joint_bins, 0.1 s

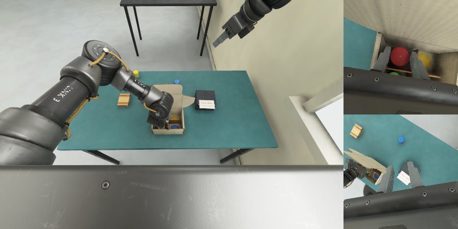R joints 127 35 -121 102 -46 15 118, 611 -186 424, 35 35 -86, 71 -70 1, 30. L joints 83 -3 -129 104 -67 -49 22, 488 61 69, 56 1 -83, 1 -100 -1, 43. Torso joints 816. Base. Head 0 60. Camera 117 0 714, 50 0 -87, 0 -100 0

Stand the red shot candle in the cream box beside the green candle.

128 128 128 128 128 128 128 70 128 128 128 127 129 128 127 135 128 128 128 128 128 128
